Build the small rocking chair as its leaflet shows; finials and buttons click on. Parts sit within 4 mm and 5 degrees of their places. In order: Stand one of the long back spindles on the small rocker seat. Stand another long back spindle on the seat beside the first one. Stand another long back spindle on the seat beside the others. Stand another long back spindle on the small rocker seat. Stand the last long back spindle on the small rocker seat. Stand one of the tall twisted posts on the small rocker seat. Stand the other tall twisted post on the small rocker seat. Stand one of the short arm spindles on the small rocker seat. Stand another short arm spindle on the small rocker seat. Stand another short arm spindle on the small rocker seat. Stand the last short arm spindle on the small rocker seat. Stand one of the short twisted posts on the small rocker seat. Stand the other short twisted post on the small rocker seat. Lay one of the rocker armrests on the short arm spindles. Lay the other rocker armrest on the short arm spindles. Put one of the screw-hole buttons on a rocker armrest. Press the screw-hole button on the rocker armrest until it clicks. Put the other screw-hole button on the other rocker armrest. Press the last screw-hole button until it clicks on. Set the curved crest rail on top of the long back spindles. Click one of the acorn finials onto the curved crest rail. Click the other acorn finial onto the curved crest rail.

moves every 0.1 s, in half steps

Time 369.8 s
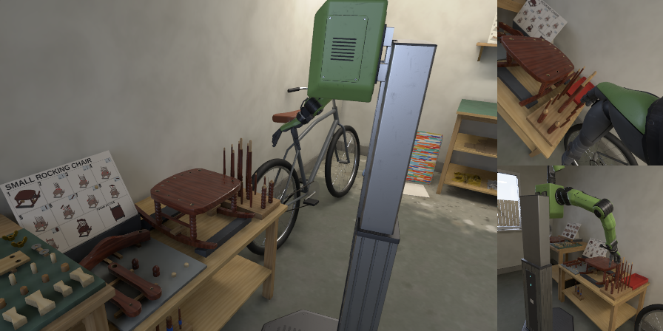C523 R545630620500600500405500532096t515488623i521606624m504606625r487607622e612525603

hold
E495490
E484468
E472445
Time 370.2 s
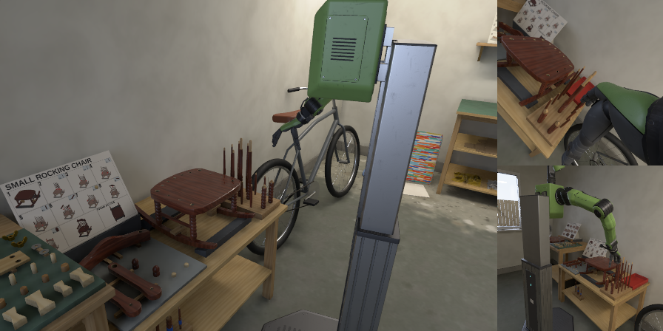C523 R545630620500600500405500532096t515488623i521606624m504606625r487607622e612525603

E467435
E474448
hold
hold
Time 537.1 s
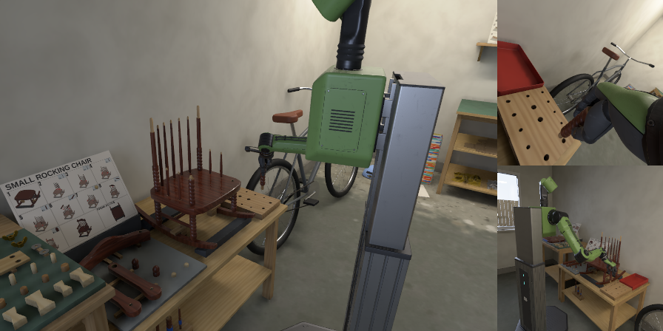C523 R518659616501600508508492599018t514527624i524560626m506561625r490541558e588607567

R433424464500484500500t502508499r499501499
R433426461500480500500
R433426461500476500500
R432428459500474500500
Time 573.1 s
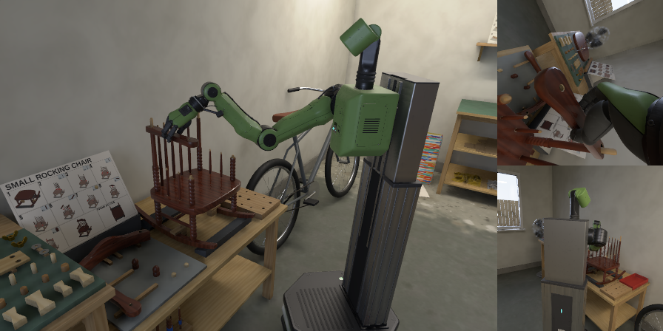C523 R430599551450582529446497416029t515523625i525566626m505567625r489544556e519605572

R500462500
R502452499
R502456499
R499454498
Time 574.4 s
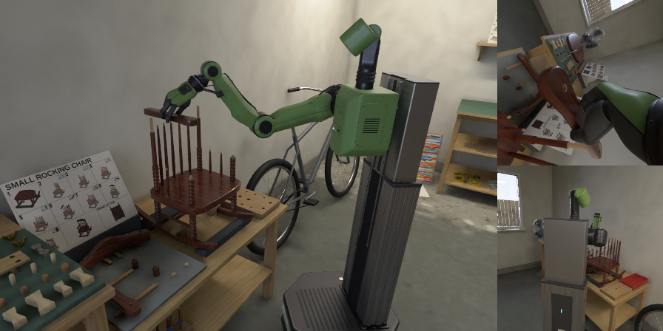C523 R430581551450581530446497416029t515523625i525566626m505567625r489544556e514591571

R540508524499502498500
R551524525501500496500
R553540520502498493500
R541544509502496493500
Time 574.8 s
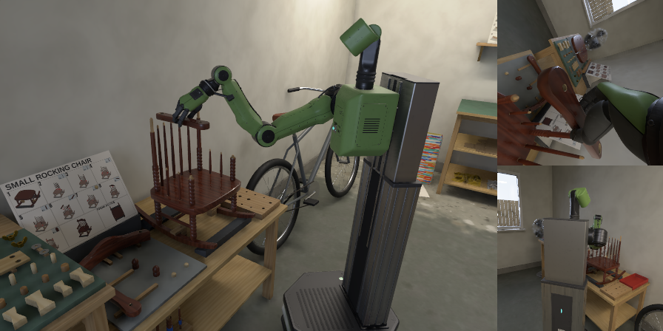C523 R441587556452582530446499416029t515523625i525566626m505567625r489544556e517601572

R525538500502496493500
R512522498
hold
hold
R500500500
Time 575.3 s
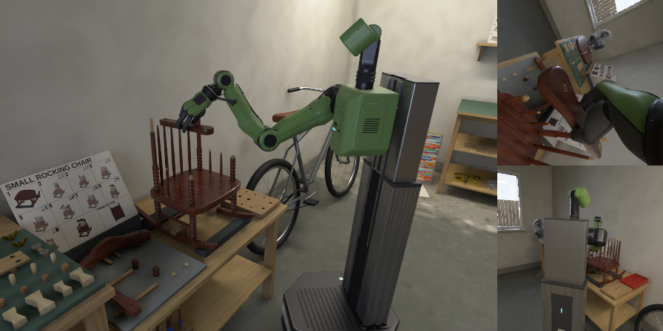C523 R443591556453583530447501415029t515523625i525566626m505567625r489544556e519605572

hold
hold
R492470494498502501500
R481440487497502503500
R461428479498502505500
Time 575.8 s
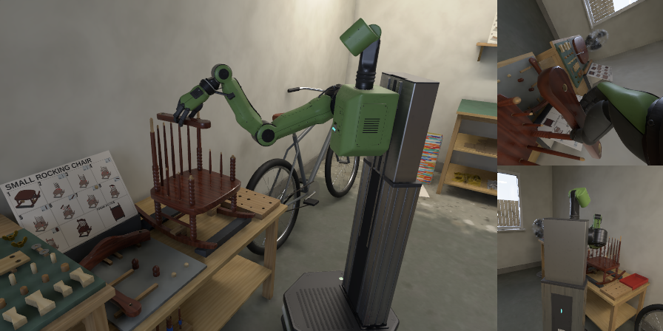C523 R440583554453583530446499416029t515523625i525566626m505567625r489544556e517600571

R449440473499502503500
R449476481501502502500
R459512493
R478518499
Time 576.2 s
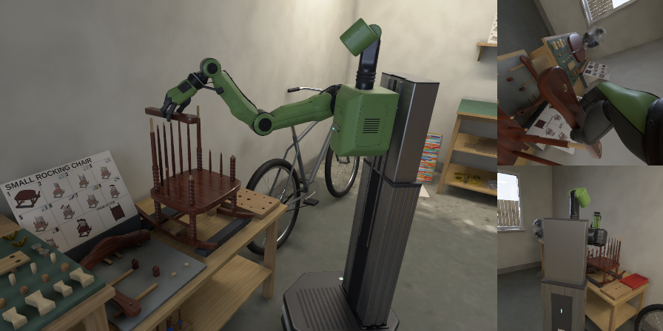C523 R430580551453583531445499416029t515523625i525566626m505567625r489544556e513589571

R494506500
hold
hold
R503508501
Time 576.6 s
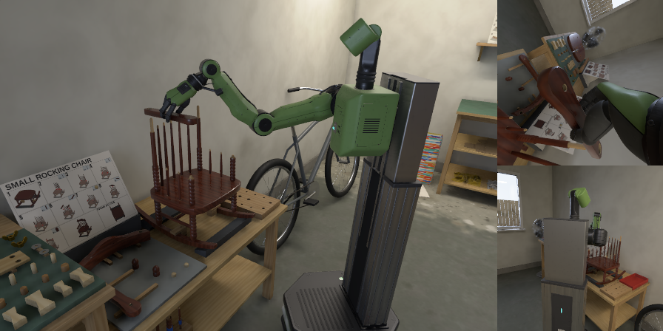C523 R430580551452582531445499416029t515523625i525566626m505567625r489544556e513589571

R503516503501498502500
R503526503
R503534501
R500538500
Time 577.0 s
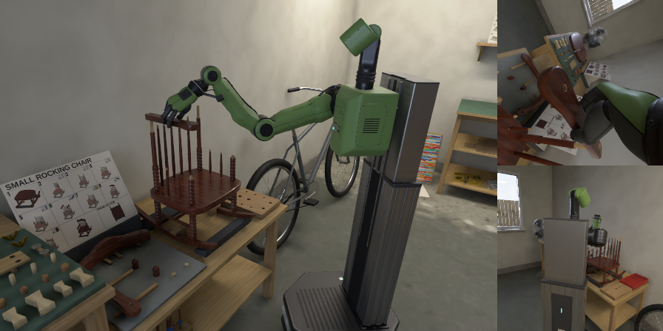C523 R430586552451582530446499416029t515523625i525566626m505567625r489544556e515594571

R500542500498500501500
R500542500
R502540499
R502540499
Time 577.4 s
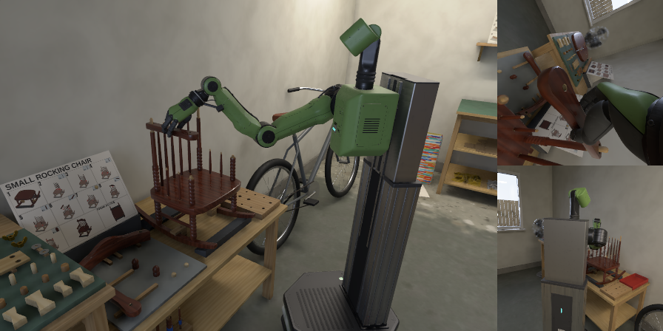C523 R430595551451582529446498416029t515523625i525566626m505567625r489544556e517601572

R500536500t502529491m500488495
R500520500
hold
hold
hold
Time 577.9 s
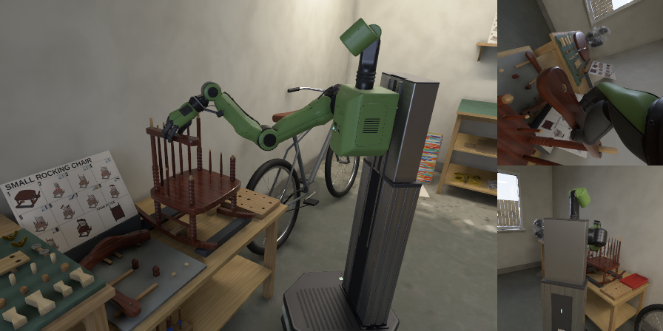C523 R430600551451582529446498416029t515523625i525566626m506567625r489544556e519605572

hold
R500524500
R500548500
R499562498499500498500
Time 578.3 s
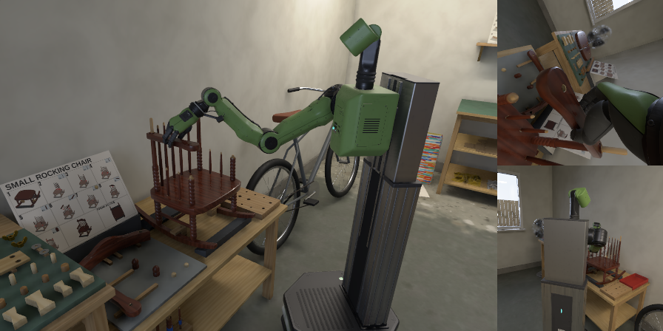C523 R430605551451582529446498416029t514523625i525566626m506567625r489544556e520608572

R499562498
R499564498
R500564500
R500564500499502498500
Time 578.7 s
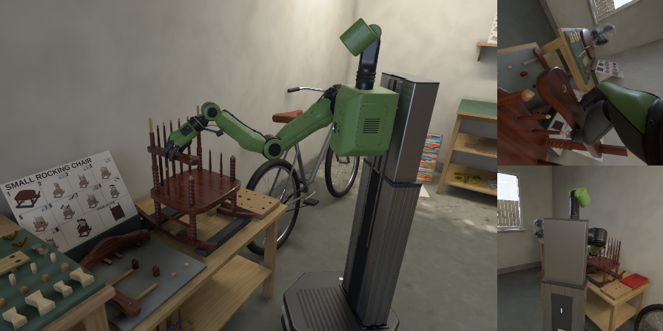C523 R430620551452583529446498416029t514523625i525566626m506567625r489544556e524615573

R499562498
R499554498
R502548499
R502536499
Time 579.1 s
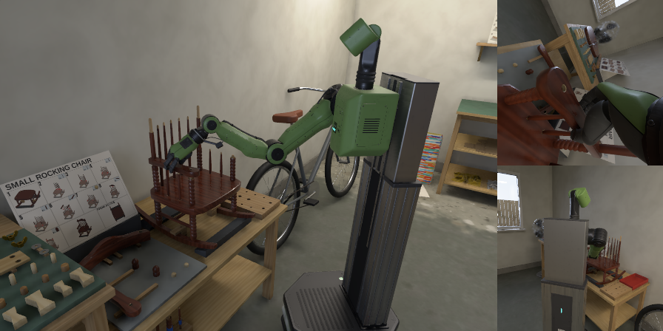C523 R430632551453583529445498416029t514523625i525566626m506567625r489544556e528620573

R502528499
R500514500
Rt504529490i497482494
hold
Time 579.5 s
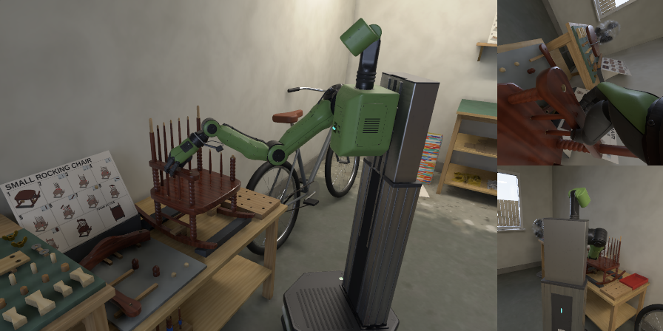C523 R430634551452583529445498416029t515523624i524566626m506567625r489544556e529621573

hold
Rt503524493i498486495m500490496
Rt501509499i499495499m500496499
R499502498t500499500i500501500m500501500
Rt500498500i500502500m500502500
Rt500498500i500503500m500504500
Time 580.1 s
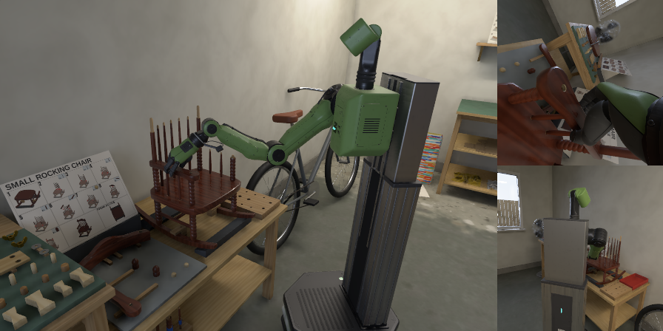C523 R430635551453583529445498416033t514521625i524568626m506569625r489544556e529621573

Rt500497500i500504500m500504500
R502500499t500491499i500512499m500510500r500498504
Ri500512499m500510500r500499505
Rt501495500r500499505
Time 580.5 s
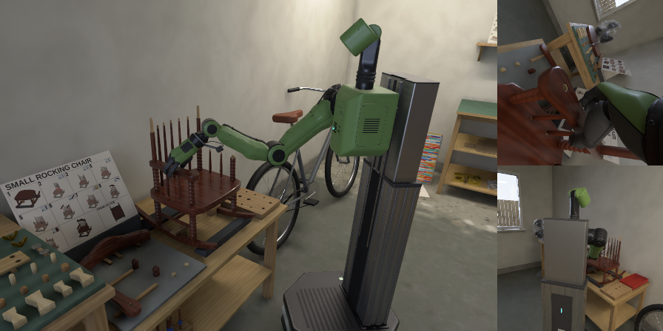C523 R430635551453583529445498416050t514513624i524578625m506578625r489542559e529622573

Ri499503500r500499505
Rr501499504
Rt500501500r501499504
hold
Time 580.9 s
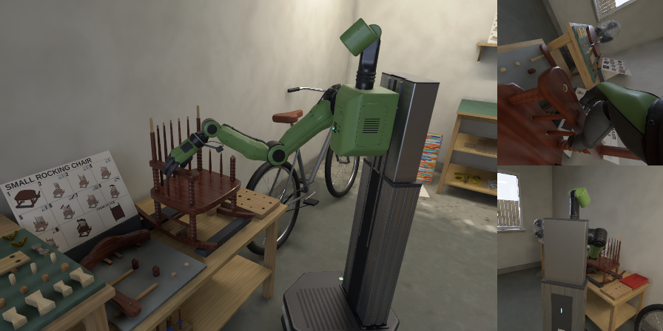C523 R430635551453583529445498416054t515512624i523581625m506581625r490541566e529622573

Rr500499501
hold
R501496497
R512476492497498499500
R526452485t500498500i500501500m500502500
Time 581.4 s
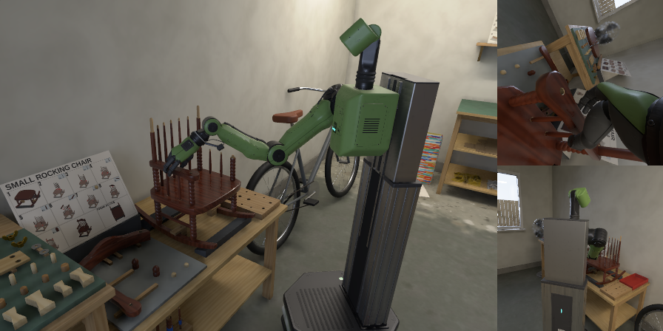C523 R432631550453584528446498416054t515512624i523581625m506581625r490540566e529621573

R544436485493498498500
R558434495490502497500
R567458522485512493500
R571488548482524489500
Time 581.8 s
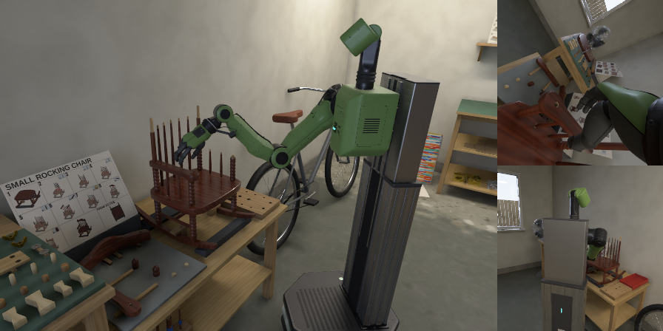C523 R445621551457587523441492419057t515511624i523582625m506583625r490540566e532623570

R568522563483530487500
R563546567484532484500
R556568565488532483500
R550580561490530482500
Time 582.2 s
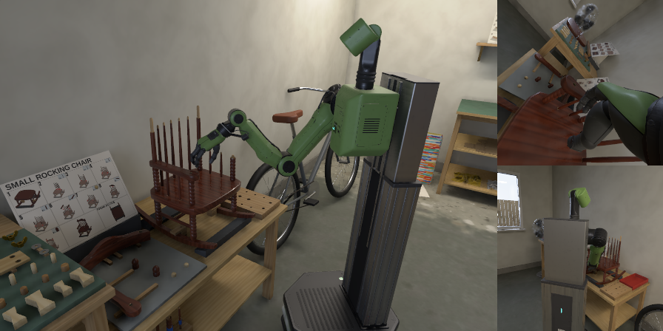C523 R457629563469593520426490434057t515511624i523582625m506583625r490540566e541635577

R547584556494526481500
R543584551495524480500
R535572541497520484500
R527554529497516491500
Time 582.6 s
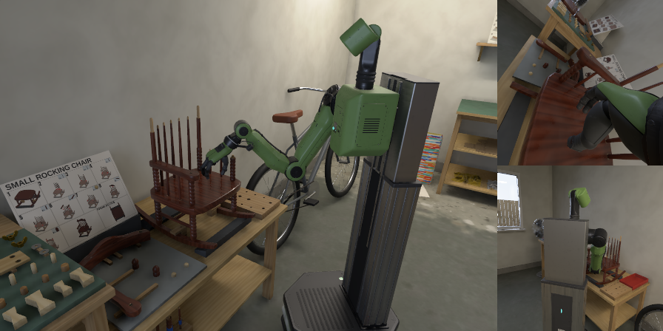C523 R468648574486597520414498449057t515511624i523582625m506583625r490540566e551643585

R514530516498510494500
hold
R501502502
hold
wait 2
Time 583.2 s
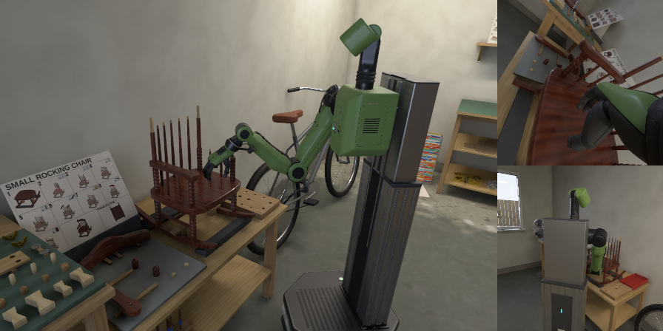C523 R469651575488597520412499452057t515511624i523582625m506583625r490540566e553645587

B499500502
B496500509
B493500520
B489500529
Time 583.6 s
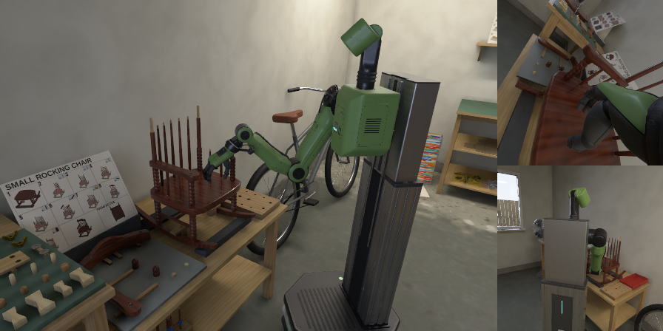C523 R470651571488597520414499449057t515511624i523582625m506583625r490540566e553645585

R501498498 B485500537
B481499545
B479499553
B477499559
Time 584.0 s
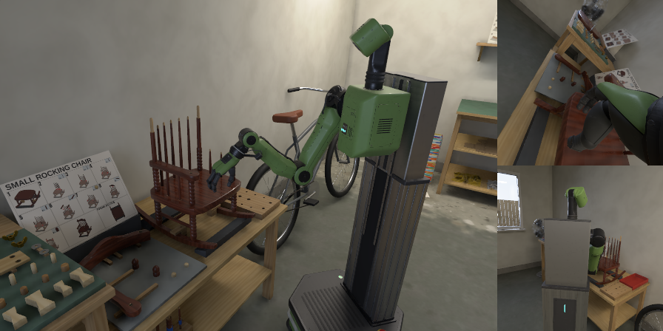C523 R477651550485597517423499437057t515511624i523582625m506583625r490540566e557645577

R500500498500498500500 B475499564
B473499569
B472499572
B472499575
